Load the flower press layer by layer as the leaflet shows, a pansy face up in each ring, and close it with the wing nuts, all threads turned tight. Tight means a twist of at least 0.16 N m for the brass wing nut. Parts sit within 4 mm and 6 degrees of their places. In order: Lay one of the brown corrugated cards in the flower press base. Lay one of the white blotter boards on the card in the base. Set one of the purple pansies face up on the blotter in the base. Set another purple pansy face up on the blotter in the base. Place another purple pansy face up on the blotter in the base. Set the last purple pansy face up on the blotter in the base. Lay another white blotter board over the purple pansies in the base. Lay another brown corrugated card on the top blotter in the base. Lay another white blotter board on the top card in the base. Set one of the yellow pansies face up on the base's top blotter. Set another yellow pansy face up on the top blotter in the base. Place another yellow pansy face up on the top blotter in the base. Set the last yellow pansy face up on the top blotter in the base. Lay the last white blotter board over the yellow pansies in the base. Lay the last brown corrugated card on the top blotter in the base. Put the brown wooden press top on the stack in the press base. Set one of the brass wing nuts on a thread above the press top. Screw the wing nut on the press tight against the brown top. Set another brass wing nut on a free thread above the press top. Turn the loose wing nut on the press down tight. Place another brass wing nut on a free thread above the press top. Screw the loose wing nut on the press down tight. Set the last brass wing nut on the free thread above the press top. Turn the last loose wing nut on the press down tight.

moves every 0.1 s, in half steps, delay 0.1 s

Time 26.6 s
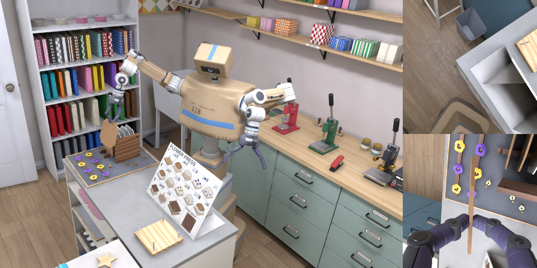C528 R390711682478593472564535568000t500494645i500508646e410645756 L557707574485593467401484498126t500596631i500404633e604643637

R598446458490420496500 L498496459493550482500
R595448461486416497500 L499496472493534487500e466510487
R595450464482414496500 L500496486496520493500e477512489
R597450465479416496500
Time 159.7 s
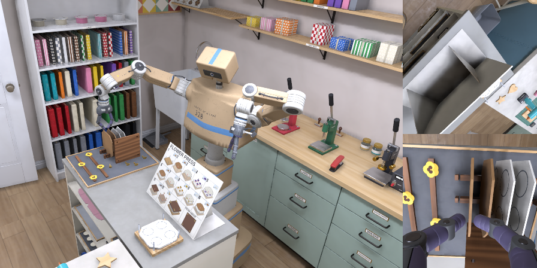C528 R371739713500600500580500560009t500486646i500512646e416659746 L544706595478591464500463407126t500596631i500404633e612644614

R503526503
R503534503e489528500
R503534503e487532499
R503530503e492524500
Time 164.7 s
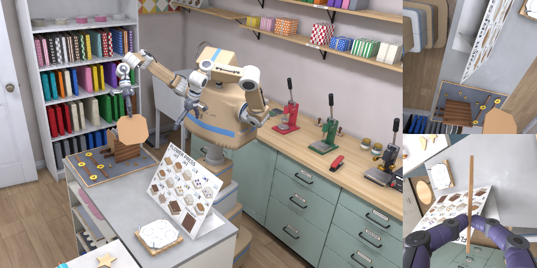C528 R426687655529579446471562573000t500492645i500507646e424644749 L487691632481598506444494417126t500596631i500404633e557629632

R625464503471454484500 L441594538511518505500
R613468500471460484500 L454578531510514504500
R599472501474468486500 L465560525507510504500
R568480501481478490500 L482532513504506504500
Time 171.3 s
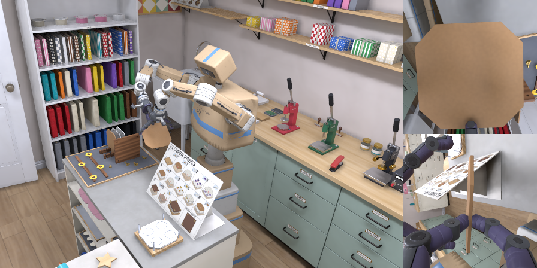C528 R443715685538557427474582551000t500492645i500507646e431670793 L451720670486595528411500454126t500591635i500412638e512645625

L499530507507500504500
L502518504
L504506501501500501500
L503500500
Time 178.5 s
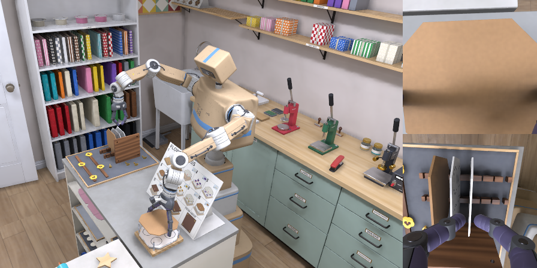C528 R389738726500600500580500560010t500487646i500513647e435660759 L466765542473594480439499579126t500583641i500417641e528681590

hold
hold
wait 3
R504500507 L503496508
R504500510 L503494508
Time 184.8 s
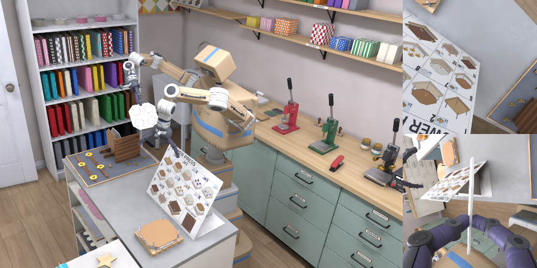C528 R427695698536563431477578558000t500494645i500507646e435660796 L459710609484599503403484519126t500596631i500404633e526642611

R568584452492498500500 L489472630523458494500e476484549
R557578461 L487490632521458492500e468500539
R536552474 L487512632521460492500e461514529
R524532484 L487528635522458491500e458522526
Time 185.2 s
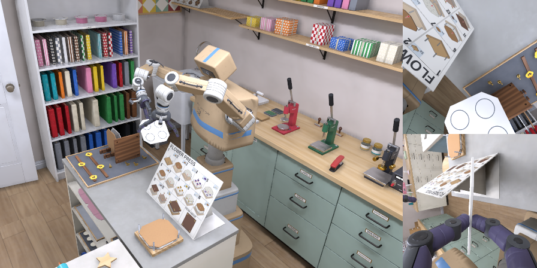C528 R441712688538558428473581552000t500494645i500507646e431671794 L456704637486598512402487487126t500596631i500404633e522637621

R513512493 L488532622520462491500
R507502498 L491530605517468491500
L495522575513476495500
L498512545508486497500
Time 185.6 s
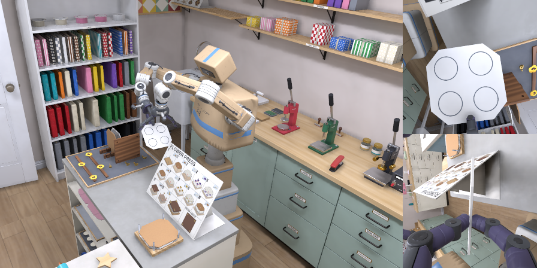C528 R443716686538558428473582551000t500494645i500507646e430674793 L453710663488597520408497460126t500596631i500404633e514642627

L502504521504494498500
L503500508503498500500
hold
hold
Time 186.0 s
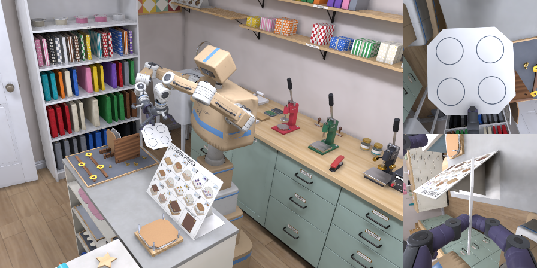C528 R443716686538558428473582551000t500494645i500507646e430674793 L453712669488597523411500454126t500596631i500404633e512644628

hold
hold
R503498497 L504500496
R503496494 L503500491
hold
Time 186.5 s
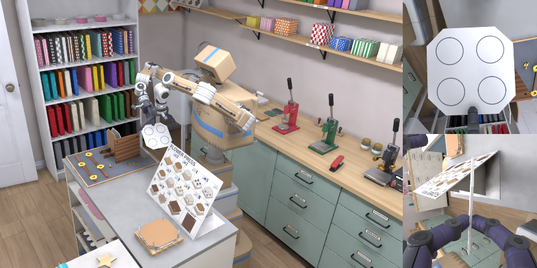C528 R443716686538558428474582551000t500494645i500507646e430674793 L453712669488597523411500454126t500596631i500404633e512644628

hold
hold
L504504501t500498502i500502501
L503512503t500498501i500503502
L500524506t500494504i500510506
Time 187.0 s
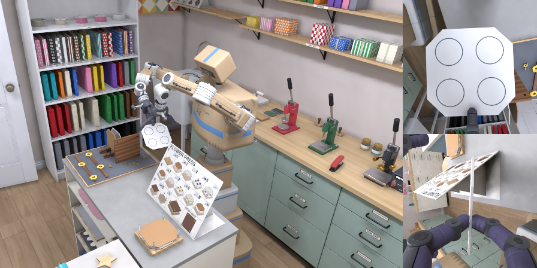C528 R443716685538558428474582551000t500494645i500507646e430674792 L452712668488597523411500454126t500596631i500404633e512644627

L499534507501500501500t500498501i500504502
L499542510t500493504i500511506
L497546511t500500501i500498499
L497542511i500497498
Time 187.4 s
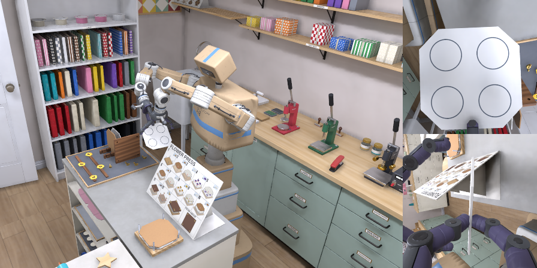C528 R443716685538558428474582551000t500494645i500507646e430674792 L452720670488596524411500454126t500591634i500412637e509649626

L499530507501500501500
L502516504
L503506500
hold
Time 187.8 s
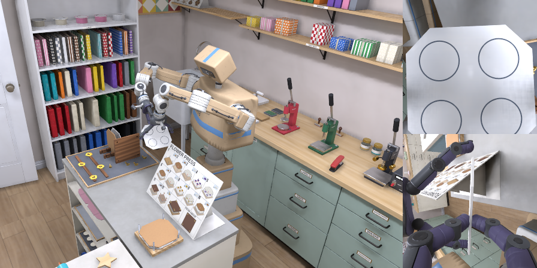C528 R443716685538558428474582551000t500494645i500507646e430674792 L450727672488596524411500454126t500592635i500409635e507653626

hold
hold
Lt500488508i500511508
hold
Lt500488508i500512508
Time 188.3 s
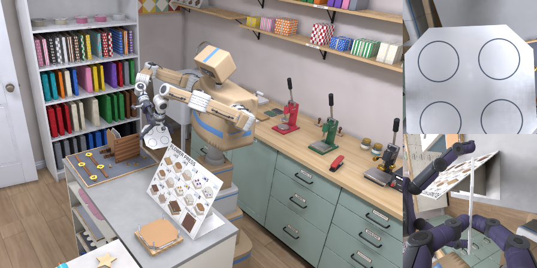C528 R443716685538558428474582551000t500494645i500507646e430674792 L450727672488596524411500454126t500586639i500413638e507653626

Lt500490506i500512507
Lt500501499i500504501
Lt500499499i500507502
hold
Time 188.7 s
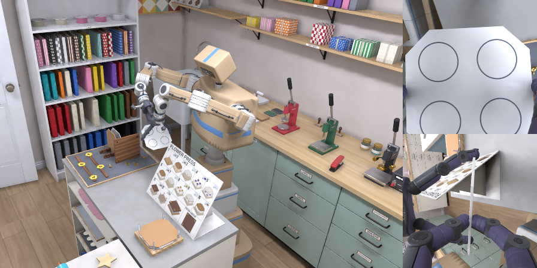C528 R443716685538558428474582551000t500494645i500507646e430674792 L450727672488596524411500454126t500581643i500417642e507653626

Lt500493503i500509504
Li500508504
Lt500493504
hold
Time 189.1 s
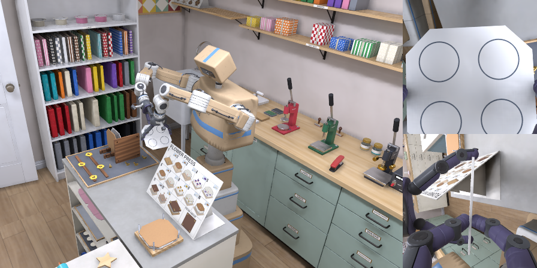C528 R443716685538558428474582551000t500494645i500507646e430674792 L450727672488596524411500454126t500581642i500418642e507653626

Rt500508497i500488495
Rt500501500i500499500
Rt500498500i500502500
Rt500496500i500504500
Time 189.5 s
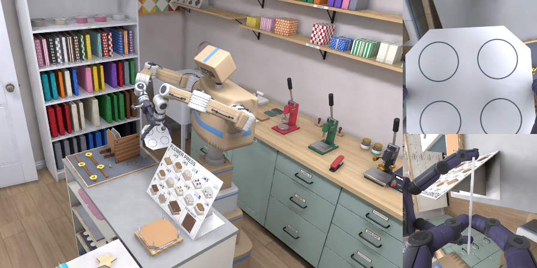C528 R443716685538558428474582551000t500492646i500508647e430674792 L450727672488596524411500454126t500581642i500418642e507653626

Rt500494499i500505499
Rt500494500i500505500
Rt500496500i500503500
hold
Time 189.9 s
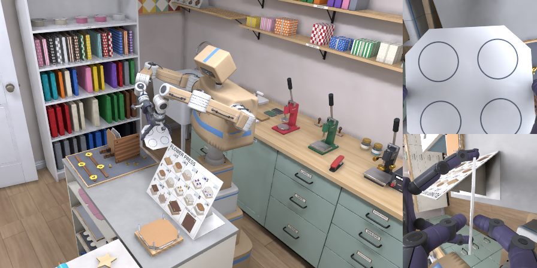C528 R443716685538558428474582551009t500487646i500513646e430674792 L450727672488596524411500454126t500581642i500418642e507653626

R503496500
R502494504
R496486513
R489478526500502500500 L504498498
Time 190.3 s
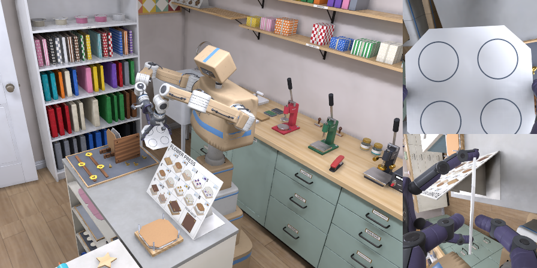C528 R443716686538558428474582551012t500485646i500514646e430674793 L450727672488596524411500454126t500581642i500418642e507653626

R484472534506508497500 L500496492500502503500
R481470537517520491500 L494494477497506506500
R480472536528534485500 L488488458493512513500
R479478530538550481500 L480484437492520520500
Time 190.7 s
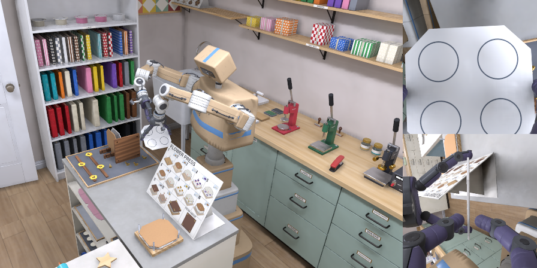C528 R439711692534560428480580557012t500485646i500514646e432671798 L449727670486596524410498455126t500581642i500418642e507653625

R481484526542560479500 L476482421489524526500
R484488523542568479500 L474480411488526527500
R482490524539574479500 L475478407485526527500
R482490524535578481500 L480478406484526526500
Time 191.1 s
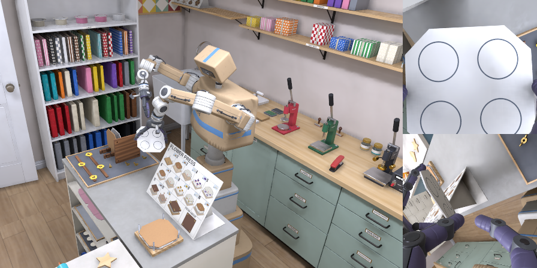C528 R434708699517575436519561577012t500485646i500514646e435663798 L443724655474594520406481471126t500581642i500418642e513651617

R482490522531578485500 L485478406481524526500e536488468
R482490522528582488500e516446457 L489478404478524526500
R482490522524582492500e525438457 L494480405478522523500
R482490522520582494500e536428457 L498482404476522522500
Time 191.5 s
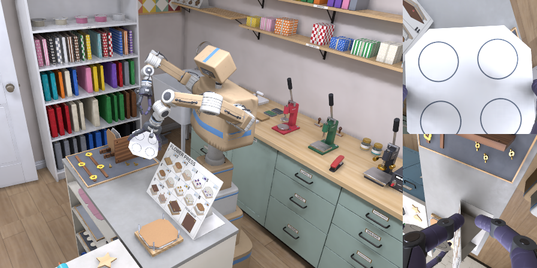C528 R429707704494587451568539562012t500485646i500514646e437653792 L439720634460591514408461493126t500581642i500418642e521649610

R482492522514584497500e546426455 L502490405475522518500
R482490524510586501500e550430451 L505500408476522513500
R484492523506580506500e550442448 L507514412479520508500
R485492519504568507500e541456448 L508530416482516502500e502532474
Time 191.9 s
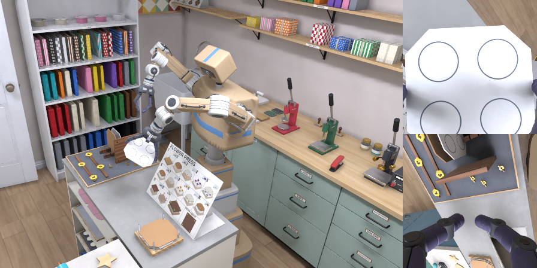C528 R424706710472592471593532514012t500485646i500514646e446639784 L438718614451587507415450516126t500581642i500418642e528649603

R489494514502552507500e529474456 L510546421483516498500e495542476
R493496510502532504500e518484470 L514554422483516495500e490544479
R499498507500516503500e511492483 L517552425481516493500e490544482
L521552426481516493500e490542485
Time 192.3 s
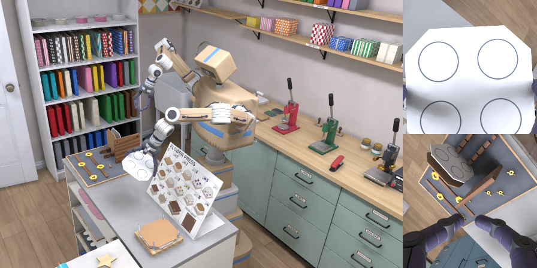C528 R421705713460591486591536479012t500485646i500514646e453632776 L439727596452588502417454533126t500581642i500418642e529656598

R502498504 L524552429483516492500e490540487
L528552427481516490500e491540489
L534550427481518490500e494538489
L537548427481518490500e496536490
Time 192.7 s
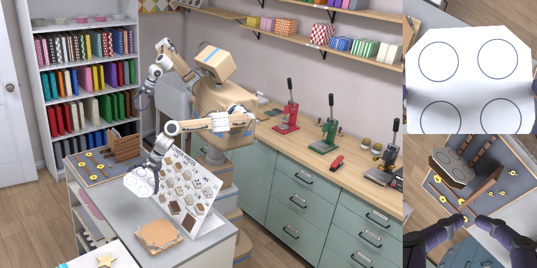C528 R420705713459590487590537476012t500485646i500514646e454631775 L444739579457590497420464548126t500581642i500418642e528664594

L541546428481518490500e497540489
L544546428480518489500e494540492
L547544428479520488500e494536494
L548538433480520486500e496532496
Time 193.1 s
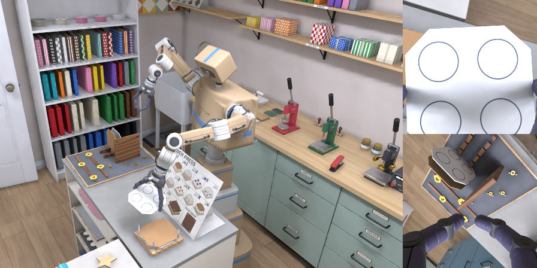C528 R420705713459590487590537477012t500485646i500514646e454631775 L453751561464593489426479565126t500581642i500418642e528674591

L551538435481520488500e494534497
L550538440483520486500e493532499
L541536451486516489500
L529532467489512492500
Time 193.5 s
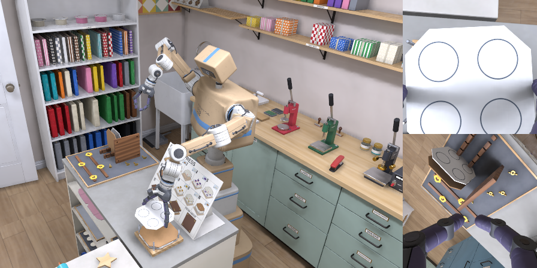C528 R420705713459590487590537476012t500485646i500514646e454631776 L462759548470594483435493575126t500581642i500418642e529678590

L519526483493506496500
L507518496496502499500
L504508501
hold
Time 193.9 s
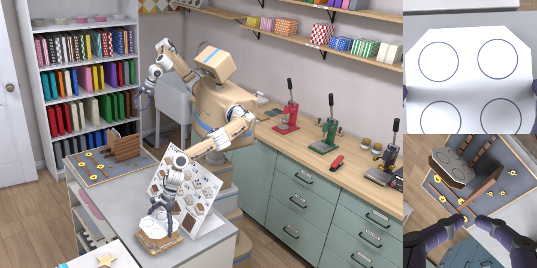C528 R420705713459590487590537477012t500485646i500514646e454632776 L466766542473594480439500579126t500581642i500418642e528682590

hold
hold
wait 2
R500498506 L500494508
hold
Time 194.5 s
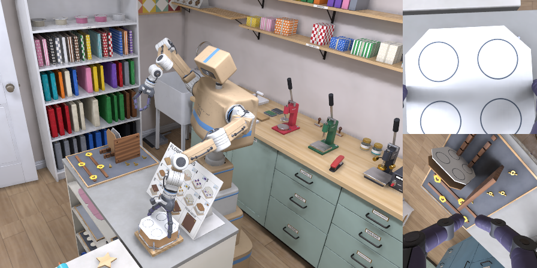C528 R420705713459590487590537477012t500485646i500514646e454632776 L466766542473594479439500579126t500581642i500418642e528683589

R502498507 L502494507
hold
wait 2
L502498504
L502502504
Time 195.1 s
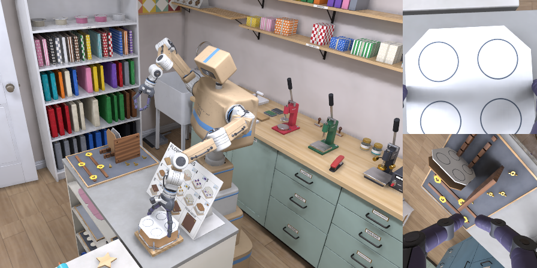C528 R420705714459590487590537477012t500485646i500514646e454632776 L466766543473594479439500579126t500581642i500418642e528682589

L503510506499502501500
L503516506
L504528504
L503536503500500503500
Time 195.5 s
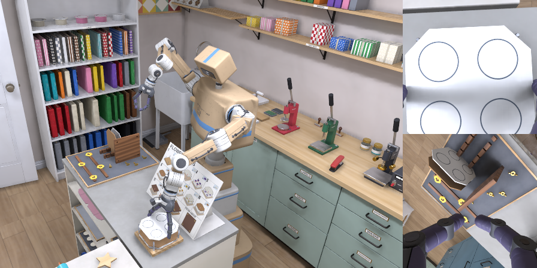C528 R420705714459590487590537477012t500485646i500514646e454632776 L466769543472594479440500580126t500581642i500418642e529685589

L503534503
L503528503
L502516504
L502506504
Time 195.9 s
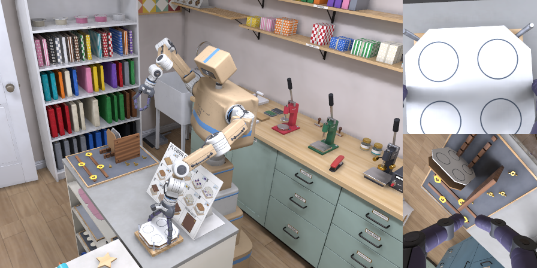C528 R420705714459590487590537477012t500485646i500514646e454632776 L466777543471594479440499580126t500581642i500418642e528689589

hold
hold
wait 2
Lt500497501i500505502
Lt500499500i500500501
